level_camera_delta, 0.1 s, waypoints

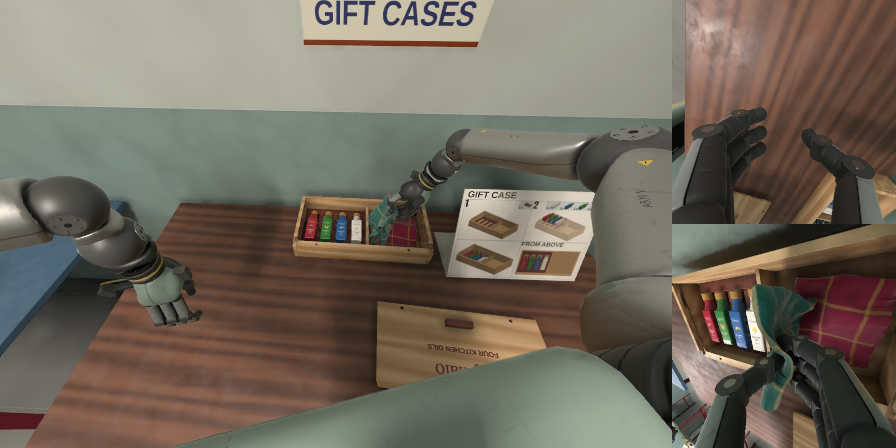R 195 606 555, -45 89 2, 89 45 -6, 0, tips 0 -8 144, 23 1 145, 0 9 149, -23 -3 145. L -331 529 213, 1 100 0, -21 0 98, 39, tips 0 30 145, 23 -28 147, 0 -27 147, -23 -28 146. Base. Head -12 50. Camera 1540, 0 77 64, 100 0 0

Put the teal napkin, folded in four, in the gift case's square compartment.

R519528499500500492500t500505498i500500500m500490496r500500500 L500500500499500500501t500500500i500500500m500500500r500500500 B500500500 E503497
